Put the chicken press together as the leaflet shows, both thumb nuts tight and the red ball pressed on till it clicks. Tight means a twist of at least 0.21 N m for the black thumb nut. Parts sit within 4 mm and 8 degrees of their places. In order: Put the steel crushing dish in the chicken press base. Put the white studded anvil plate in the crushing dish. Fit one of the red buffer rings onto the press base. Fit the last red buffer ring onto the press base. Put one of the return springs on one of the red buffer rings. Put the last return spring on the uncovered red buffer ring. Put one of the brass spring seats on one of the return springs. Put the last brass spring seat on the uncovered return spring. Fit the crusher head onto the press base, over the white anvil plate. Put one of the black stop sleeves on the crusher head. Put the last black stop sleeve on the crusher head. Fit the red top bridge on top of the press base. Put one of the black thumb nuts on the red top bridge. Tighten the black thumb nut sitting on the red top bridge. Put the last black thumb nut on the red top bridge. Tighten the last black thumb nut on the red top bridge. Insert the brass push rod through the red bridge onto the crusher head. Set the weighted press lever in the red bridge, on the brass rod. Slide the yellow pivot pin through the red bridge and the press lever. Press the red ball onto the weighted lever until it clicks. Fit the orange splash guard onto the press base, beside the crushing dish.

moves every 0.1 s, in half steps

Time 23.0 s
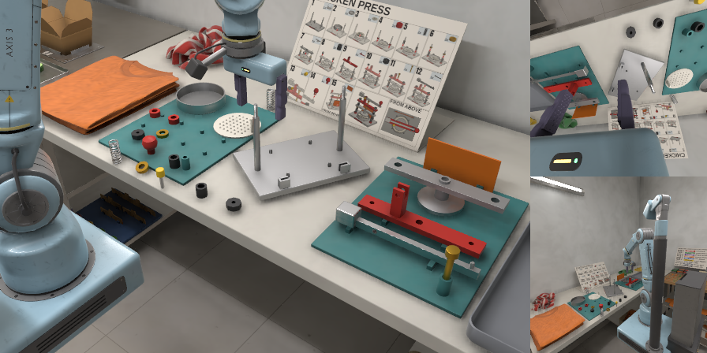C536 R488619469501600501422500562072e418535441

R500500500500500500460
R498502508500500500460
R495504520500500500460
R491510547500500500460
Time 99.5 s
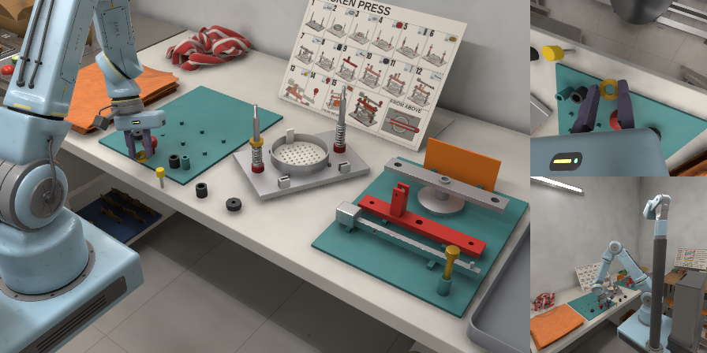C536 R425673511508593465402514515027e426555488

R566452510496492505500
R590456512494488504500
R604458514492484503500e542502478
R610458515491484505500
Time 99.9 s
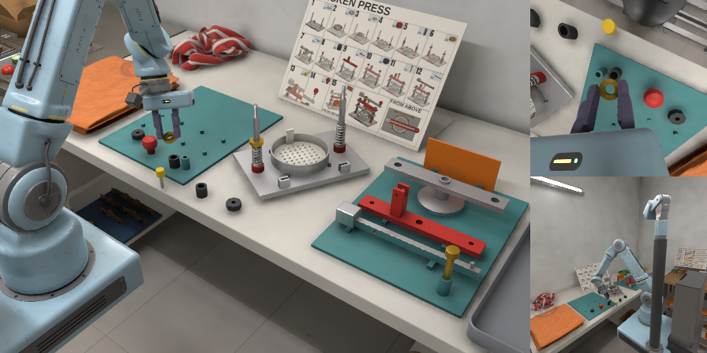C536 R443662513509592462401512505027e433553481

R612458516491484505500
R610458515492484503500
R610458515492486503500
R613458514492486503500
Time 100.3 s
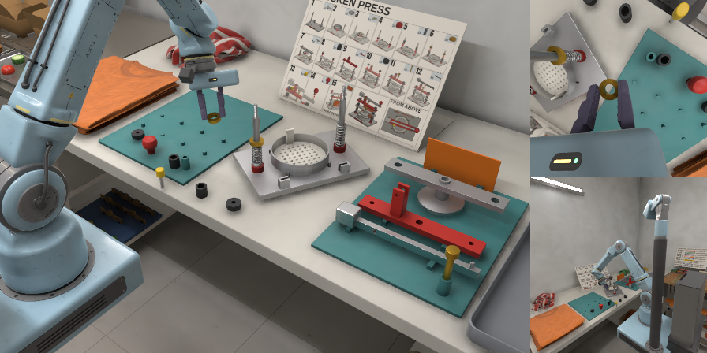C536 R468653517510590457401508493027e441556479

R610460515492484503500
R612458516492484503500
R613458514490484502500
R612458516490484502500
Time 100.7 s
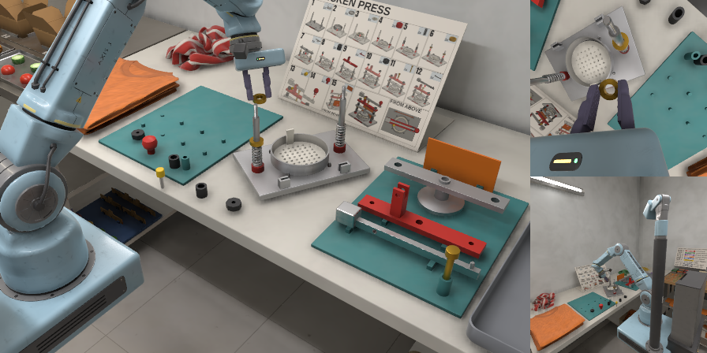C536 R493643520514587453402505481027e448562482

R608460516490484502500
R608460514491486500500
R602462513493486501500
R593472514493486501500
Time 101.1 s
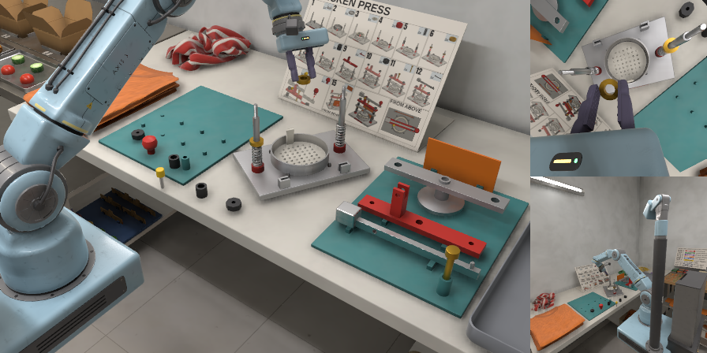C536 R516634523518584449404502471027e456573488

R585486512493488501500
R568498510494490499500
R548506507496492498500
R526506506498496499500
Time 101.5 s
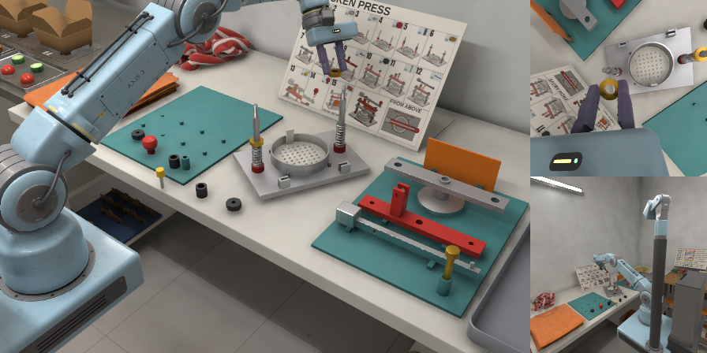C536 R531633525521582447407501464027e463588494

hold
hold
hold
hold
hold
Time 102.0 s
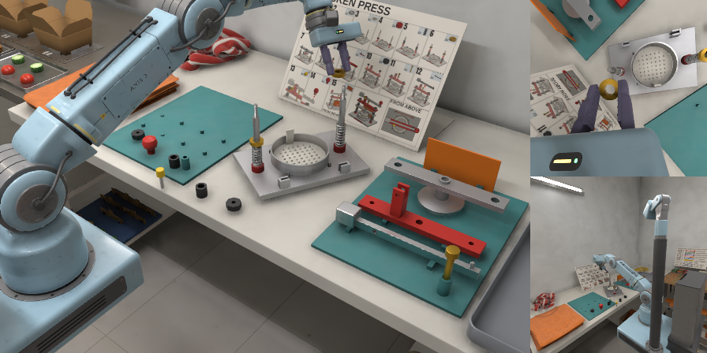C536 R532633525522582447407501463027e464590495

hold
hold
R508502484
R513506468502500501500
R514512467
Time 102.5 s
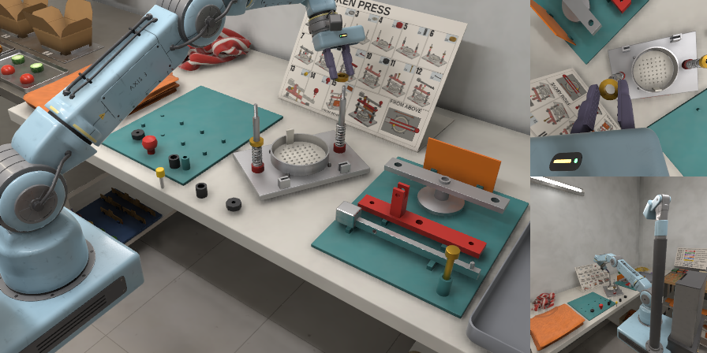C536 R534634522521582447407501463027e465588492

R509518476502500501500
R503526488
R502528496
R500532500
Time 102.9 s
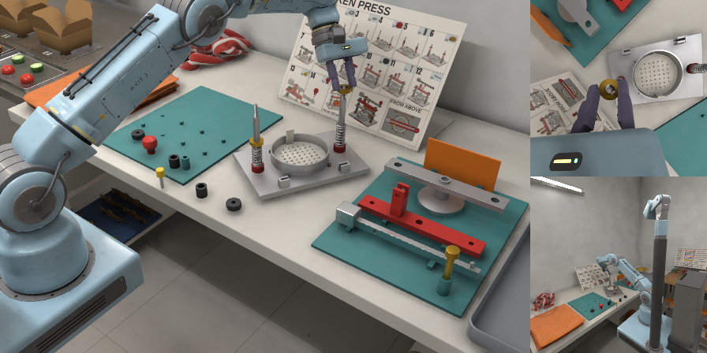C536 R535640519521583448407501463027e466586490

R500532500
R500528500
R499526502
R500536500
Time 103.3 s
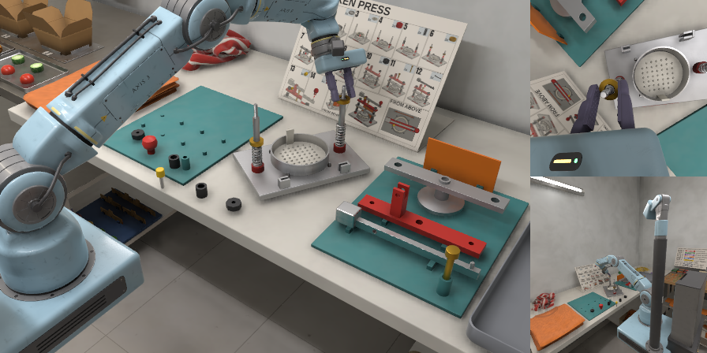C536 R535646519521583448407501463027e467588490

R501550498e513516495
R500556500
R500556500
R500538500
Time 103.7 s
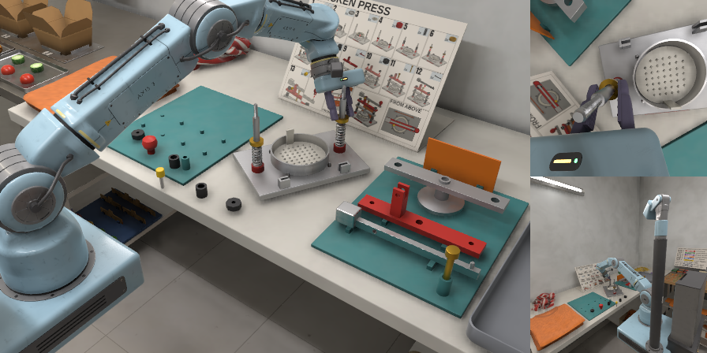C536 R535658519521583448407500464027e469592490

R500520500
hold
R500502500
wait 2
R500502500500500500515
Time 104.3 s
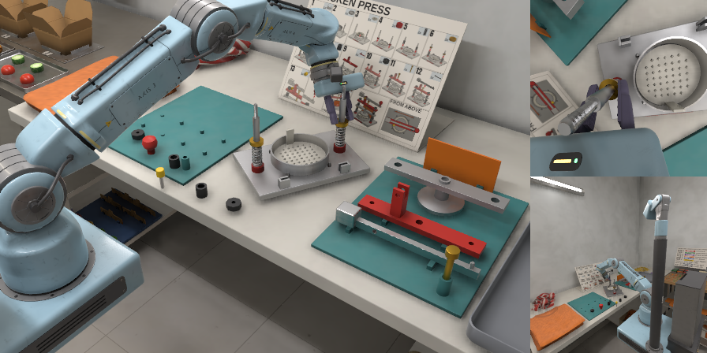C536 R535659519521583448407501464027e470593490

R500502500500500500510
hold
hold
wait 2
R496492503
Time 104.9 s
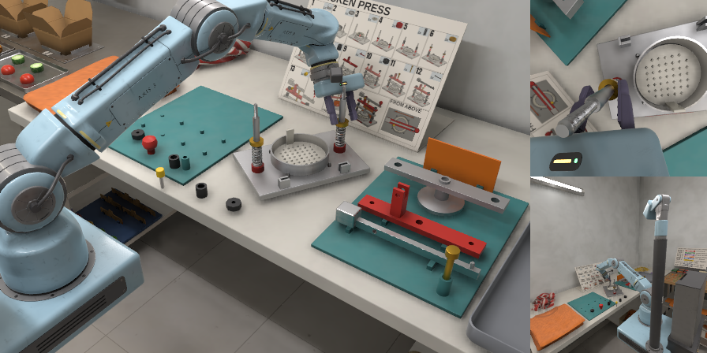C536 R535660519521583448407501464037e470593490

R492480507
R489458519
R488440530
R486430533
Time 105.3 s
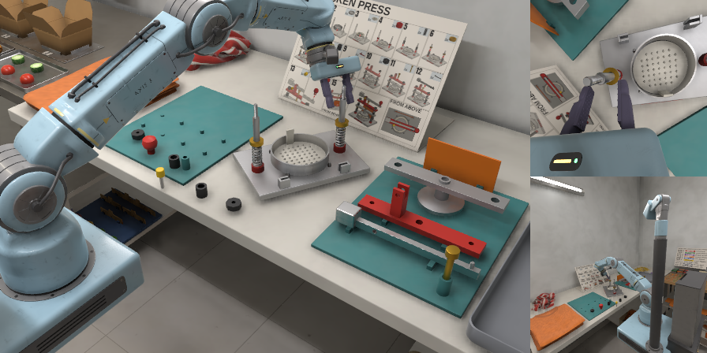C536 R533651523521583448407501463037e467591492

R490428531500498500500
R502428510502496501500
R514434489501494503511
R520450476501494503500
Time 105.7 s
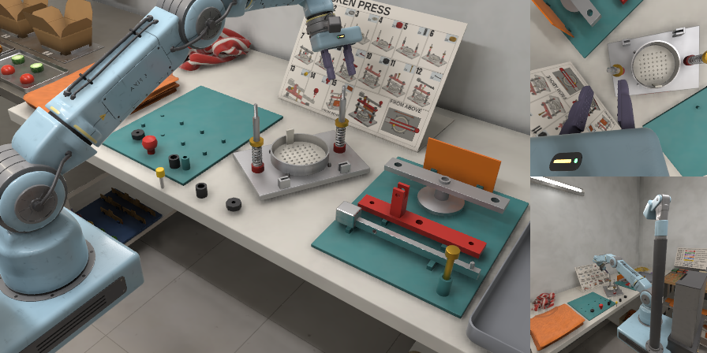C536 R534634524522583450408500460041e464589493

R524470474504494502500
R534486461505490503500
R548500445505486503500
R560522429507482503500e534476434
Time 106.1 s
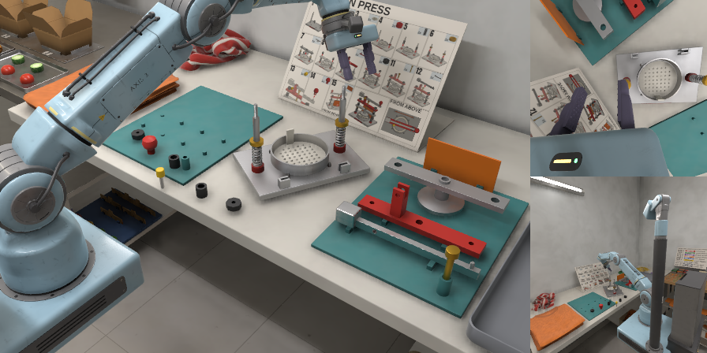C536 R542632515525586455412500452048e467584486

R567540419509478504500
R570550418509478504500
R569554420508478506500
R569554420510478507500
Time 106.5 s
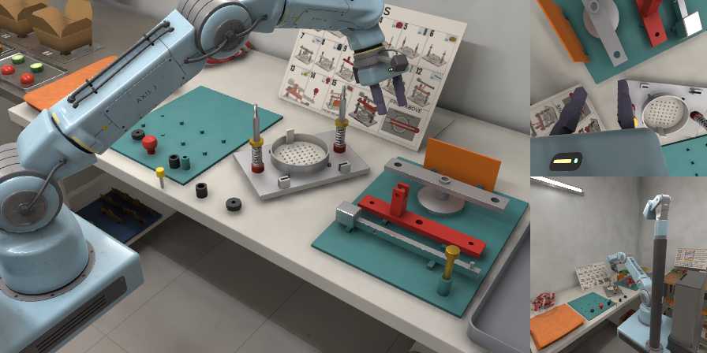C536 R558643497528589464421500438048e476583471

R568552417510478507500
R568554417508476506500
R569554420508478506500
R562550426508480506500
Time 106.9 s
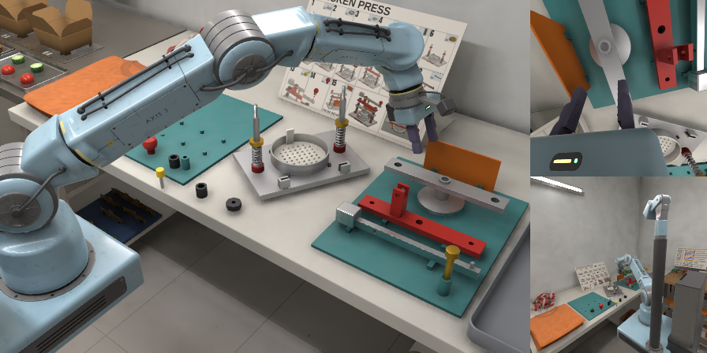C536 R573655479528593475433500426048e486590457

R553542435506482505500
R538530454503488504500
R524518474502494501500
R511506490502496501500
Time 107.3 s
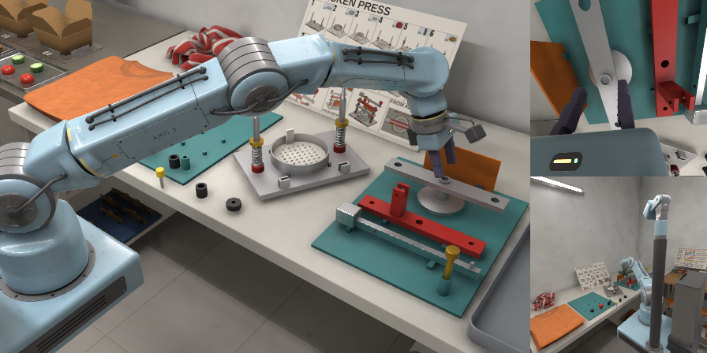C536 R580660470528594479439501421048e491598451

hold
R500502500
hold
hold
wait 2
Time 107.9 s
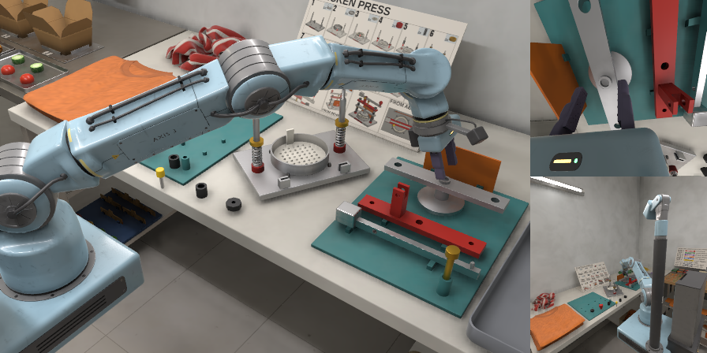C536 R580661470528594480440501420048e492599450

R502508501
R503520499501502498500
R503528499
R500530500
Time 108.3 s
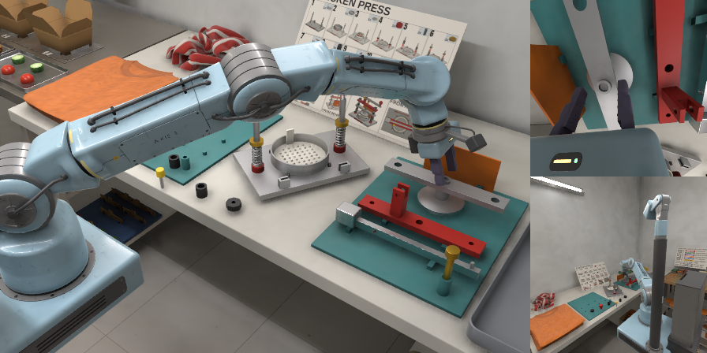C536 R581665470528594480439502421048e492601450

R500532500
R500530500
R503520504
R505512507
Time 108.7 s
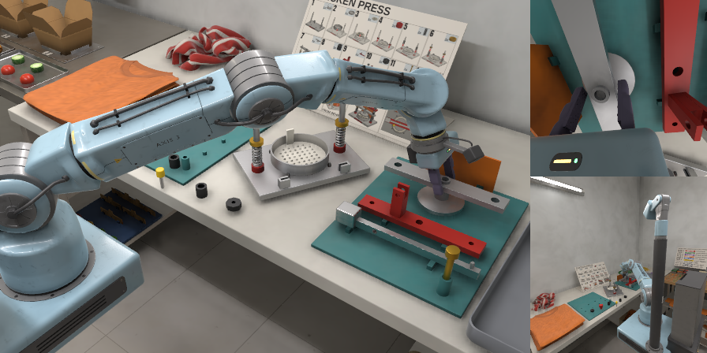C536 R581670470528594480439502421048e493604450

R504506506
hold
hold
R500498500500500500460
R500500500500500500460
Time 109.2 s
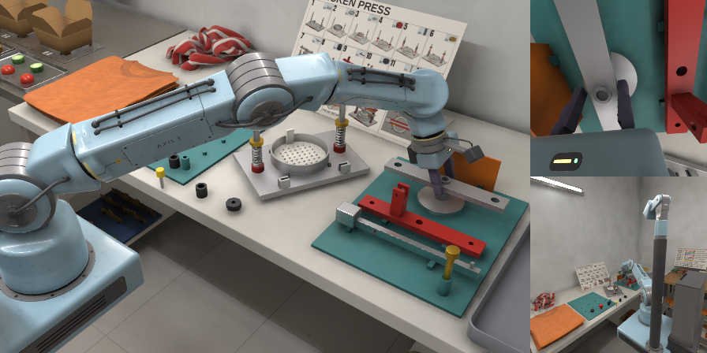C536 R582671471528594480439501421046e494605451

R500500500500500500460
R500500500500500500460
R500500500500500500490
R500500500500500500490
R500500500500500500490
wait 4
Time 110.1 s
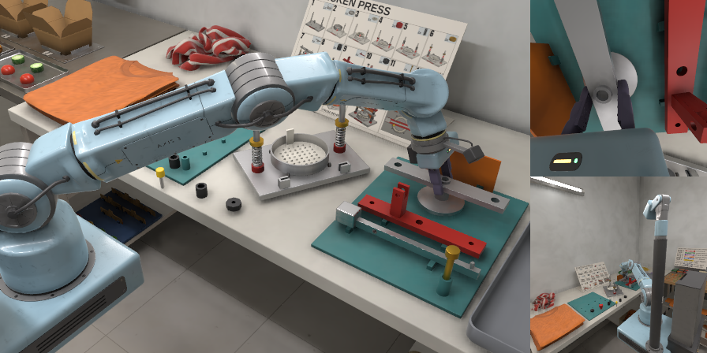C536 R582671471528594480439501421036e494605451

R500486500
R498472499
R490448502501508498500e493470497
R477430507501518498500e487456500
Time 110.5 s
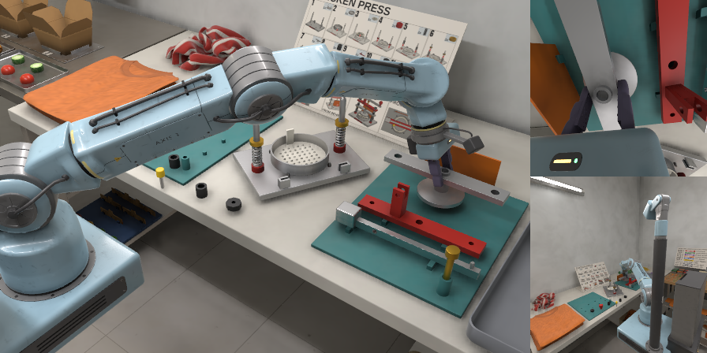C536 R580664471527594479435501424036e493602451

R458416513501534498500
R435412520500550500500
R420414524500562500500
R412420527500570500500
